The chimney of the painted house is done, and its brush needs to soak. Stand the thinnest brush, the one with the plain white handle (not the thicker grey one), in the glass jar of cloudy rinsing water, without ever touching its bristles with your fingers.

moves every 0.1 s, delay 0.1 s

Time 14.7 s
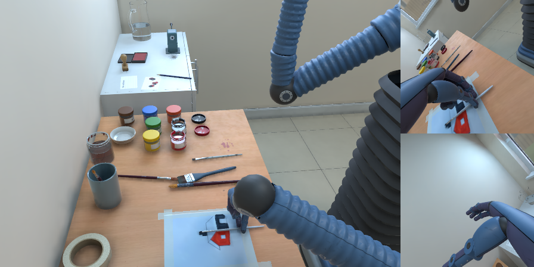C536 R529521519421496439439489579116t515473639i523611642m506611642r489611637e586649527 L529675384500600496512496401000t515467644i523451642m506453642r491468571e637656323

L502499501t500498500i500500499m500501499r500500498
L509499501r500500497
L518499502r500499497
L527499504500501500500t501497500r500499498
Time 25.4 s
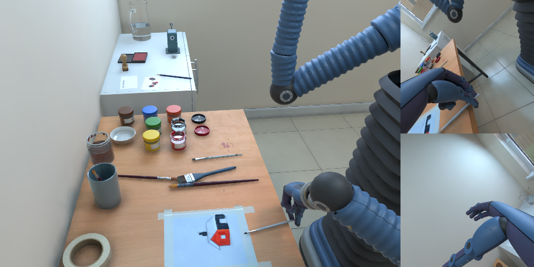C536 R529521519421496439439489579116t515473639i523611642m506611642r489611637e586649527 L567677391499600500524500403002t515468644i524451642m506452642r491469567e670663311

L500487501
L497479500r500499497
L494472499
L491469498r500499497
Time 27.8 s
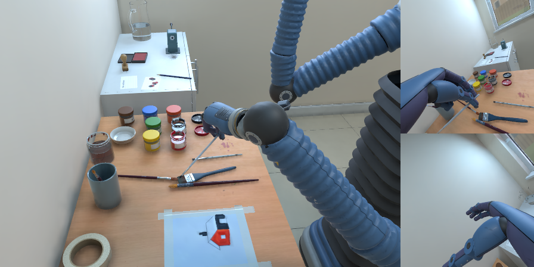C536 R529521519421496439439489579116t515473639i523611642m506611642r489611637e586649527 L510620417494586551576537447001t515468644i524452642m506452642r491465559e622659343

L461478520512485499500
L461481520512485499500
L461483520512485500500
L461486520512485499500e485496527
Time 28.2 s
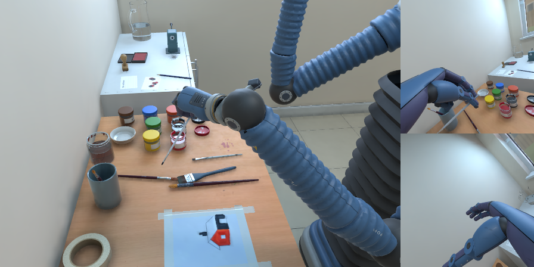C536 R529521519421496439439489579116t515473639i523611642m506611642r489611637e586649527 L492610426484576563586542472001t515469644i524452642m506452642r491465559e613657356

L461488520512485499500e485491516
L462489520512485499500e486486504
L462492520512485499500e486484501
L461493519512485499500e485485506
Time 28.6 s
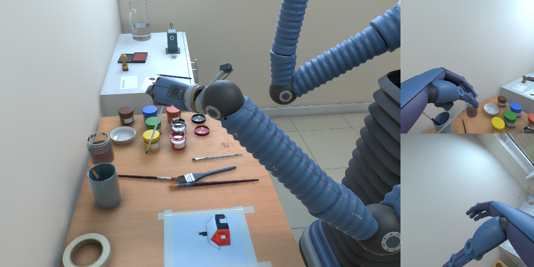C536 R529521519421496439439489579116t515473639i523611642m506611642r489611637e586649527 L475605436472564571591541498001t515469644i524452642m506452642r491465559e606653364

L462498520512485499500e485485509
L462502521512484499500e485485509
L461503521512484499500e484484513
L462506521512485499500e485490529
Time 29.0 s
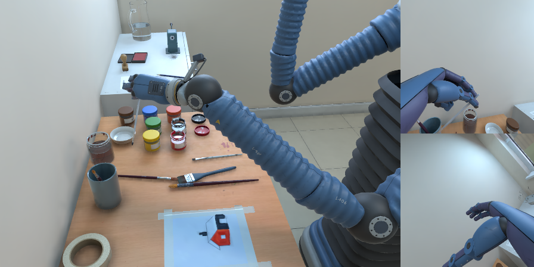C536 R529521519421496439439489579116t515473639i523611642m506611642r489611637e586649527 L459604444459554574590537522001t515469644i524452642m506452642r491465559e599646366

L462505520512485499500e486498550
L462506521512485499500e488501565
L461508522512485498500e487494563
L461505522512484498500e484482550
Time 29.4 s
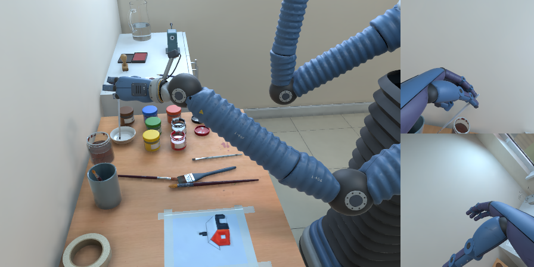C536 R529522519421496439439489579116t515473639i523611642m506611642r489611637e586649527 L439606454444540572583527549001t515469644i524452642m506452642r491465559e594643384

L463503520512484498500e482473540
L471502516510487499500e484473532
L480499511507491500500e488477524
L490499505503495500500e493486515
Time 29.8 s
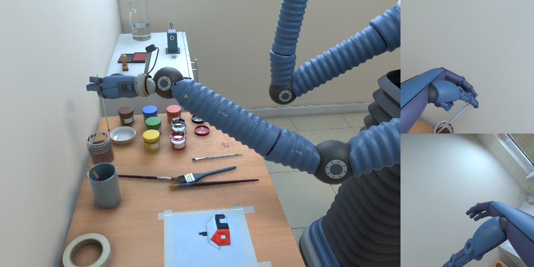C536 R529521520421496439439489579116t515473639i523611642m506611642r489611637e586649527 L423607463431530566572515568001t515469644i524452642m506452642r491465559e587634401

hold
hold
hold
hold
hold
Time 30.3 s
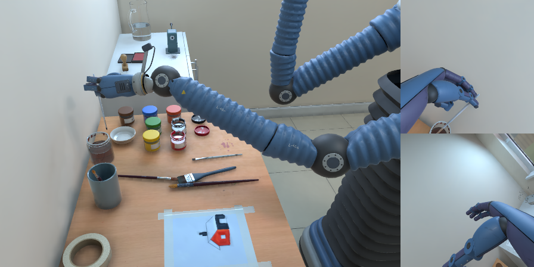C536 R529521520421496439439489579116t515473639i523611642m506611642r489611637e586649527 L421607464430530565570514570001t515469644i524452642m506452642r491465559e586631404

hold
L502498496
hold
hold
hold
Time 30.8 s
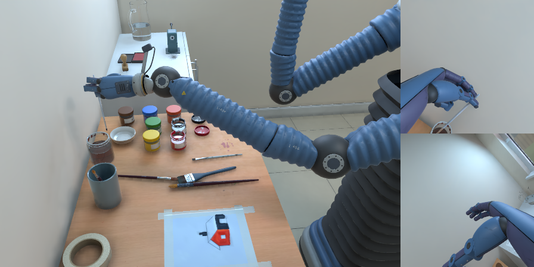C536 R529521519421496439439489579116t515473639i523611642m506611642r489611637e586649527 L422608463430530564570514570001t515469644i524452642m506452642r491465559e586632404

hold
R502498499 L490499502e490481503
L479502504e484466504
L479511503e485466504
L485524501e489475503
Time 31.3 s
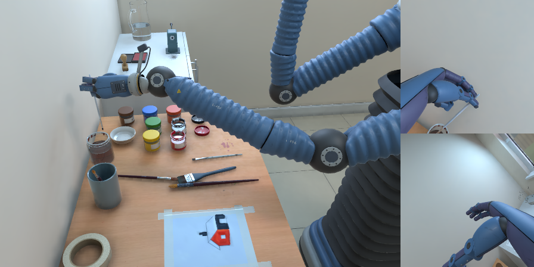C536 R529521520421496439439489579116t515473639i523611642m506611642r489611637e586649527 L418608464430529565570514570001t515469644i524452642m506452642r491465559e583625404

L492530499e493485501
L498531498e496492500
L502533498e498496500
L503533498e499496502
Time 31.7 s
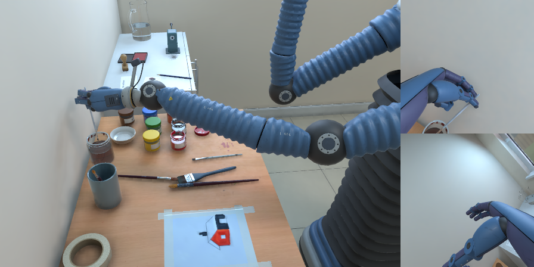C536 R529522520421496439439489579116t515473639i523611642m506611642r489611637e586649527 L412619465429529564570514570001t515469644i524452642m506452642r491465559e580620403

L503533498e499496505
L502531498e498495509
L502523498e498495509
L502512498e498495509
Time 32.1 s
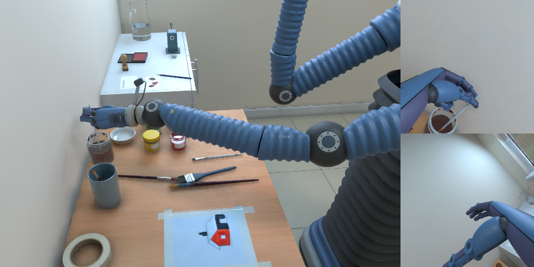C536 R529521520421496439439489579116t515473639i523611642m506611642r489611637e586649527 L412636465429529565570514570001t515469644i524452642m506452642r491465559e580620403

L502503498e498495508
Le499495508
hold
hold
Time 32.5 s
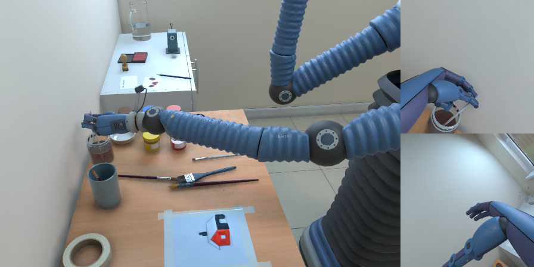C536 R529521520421496439439489579116t515473639i523611642m506611642r489611637e586649527 L412640465430530565570514570001t515469644i524452642m506452642r491465559e580620403

hold
hold
L503496499
L503495500
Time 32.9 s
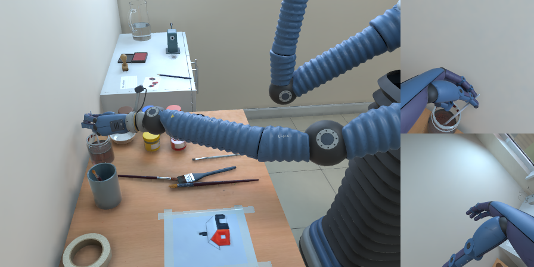C536 R529521520421496439439489579116t515473639i523611642m506611642r489611637e586649527 L412640465430530565570514570001t515469644i524452642m506452642r491465559e580620403

L503496499
hold
hold
hold
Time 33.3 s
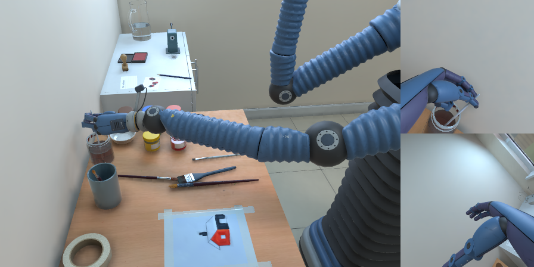C536 R529521520421496439439489579116t515473639i523611642m506611642r489611637e586649527 L412640465430530565570514570001t515469644i524452642m506452642r491465559e580620402

hold
hold
hold
hold
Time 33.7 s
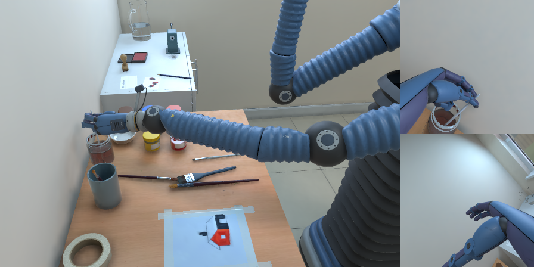C536 R529521520421496439439489579116t515473639i523611642m506611642r489611637e586649527 L412640465430530565570514570001t515469644i524452642m506452642r491465559e580620402

hold
hold
Lt500494500i499503499
L503496498t500497500i500501499m500501499
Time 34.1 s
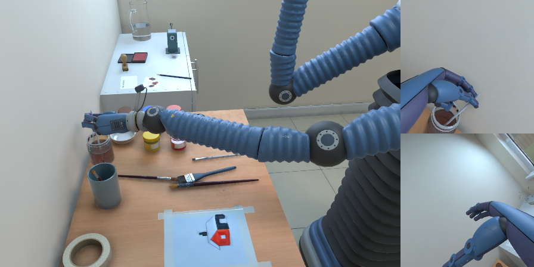C536 R529521520421496439439489579116t515473639i523611642m506611642r489611637e586649527 L412640465430530565570514570001t515469644i524452642m506452642r491465559e580620402

L504496497t500501500i500500499m500499500e498495499
L505496496i500499500e498495496
L507494494501500500500t500501500m500499500
L512493492t500501500i500499500
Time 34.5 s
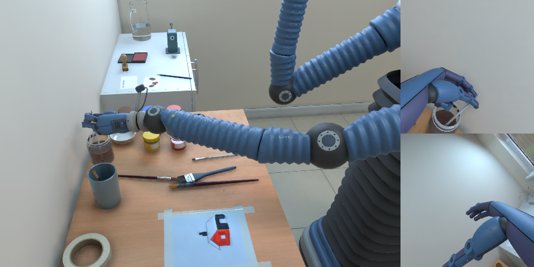C536 R529521520421496439439489579116t515473639i523611642m506611642r489611637e586649527 L413640464429530564570514570004t515470644i524451642m506451642r491465559e580619399

L521486488t500502500i500498500m500498500
L530479483t500506501i500494500m500494500r500501502
L535476483t500509500i500490500m500490500r500502506
L536474486t500511500i500488500m500488500r500502507
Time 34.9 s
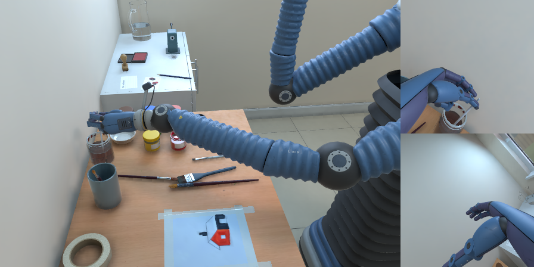C536 R529522520421496439439489579116t515473639i523611642m506611642r489611637e586649527 L419636460429529564570513571007t515471644i524449642m506449642r491465559e584625384

L535473488t500511500i500488500m500488500r500502506
L533473489t500511500i500489500m500489500r500502505e511503466
L529477491t500511499i500490500m500490500e508500472
L523482494t500506499r500500502e506499480
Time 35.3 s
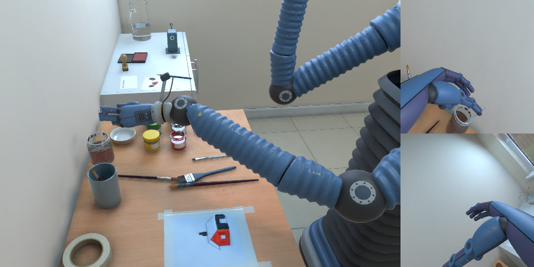C536 R529521519421496439439489579116t515473639i523611642m506611642r489611637e586649527 L436624453429529564570513571039t515486645i524433642m506432642r491468568e589629366

L513490497t500502500r500500501
hold
L501498499
hold
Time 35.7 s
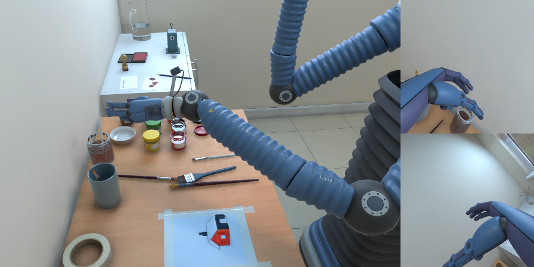C536 R529521519421496439439489579116t515473639i523611642m506611642r489611637e586649527 L442620452429529565570513570050t515492644i524427642m506426642r491469570e591629360

hold
hold
L500498500
hold
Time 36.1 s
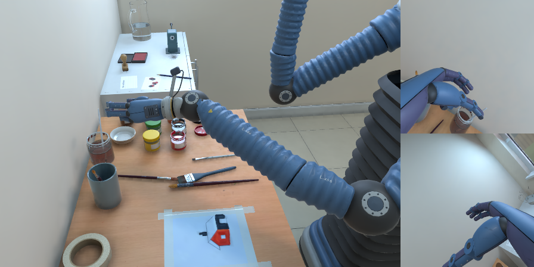C536 R529521519421496439439489579116t515473639i523611642m506611642r489611637e586649527 L441620451430529565570513570050t515492644i524427642m506426642r491469570e591629360

hold
L501498500
hold
hold
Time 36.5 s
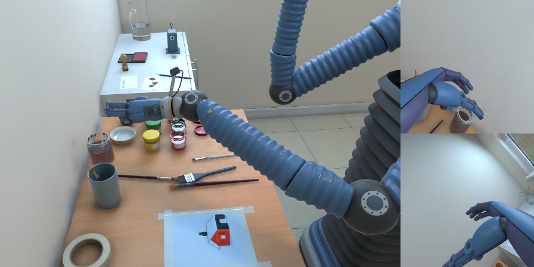C536 R529521519421496439439489579116t515473639i523611642m506611642r489611637e586649527 L441620452430529565570513570050t515492644i524427642m506426642r491469570e591629360

hold
hold
hold
hold
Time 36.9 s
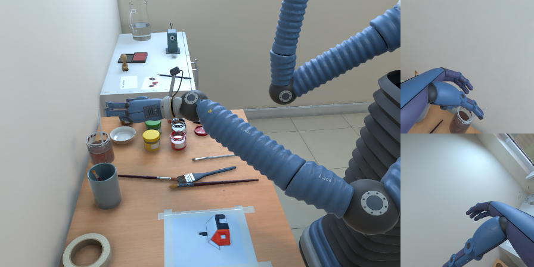C536 R529521519421496439439489579116t515473639i523611642m506611642r489611637e586649527 L441620452430529565570513570050t515492644i524427642m506426642r491469570e591629360

hold
hold
hold
hold
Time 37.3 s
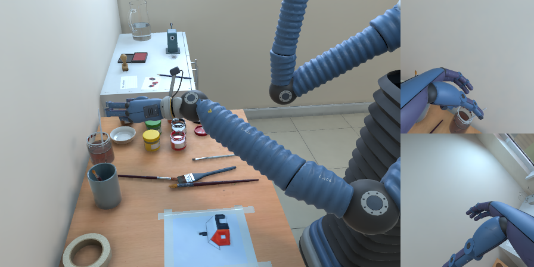C536 R529521519421496439439489579116t515473639i523611642m506611642r489611637e586649527 L441620452430529565570513570050t515492644i524427642m506426642r491469570e591629360

hold
hold
hold
hold
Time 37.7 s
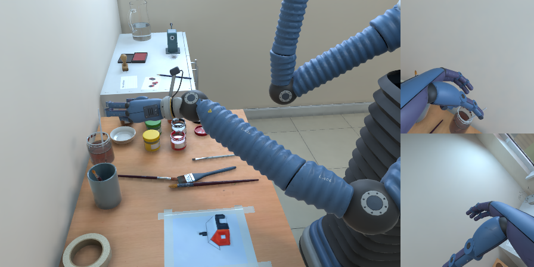C536 R529521519421496439439489579116t515473639i523611642m506611642r489611637e586649527 L441620452430529565570513570050t515492644i524427642m506426642r491469570e591629360

done
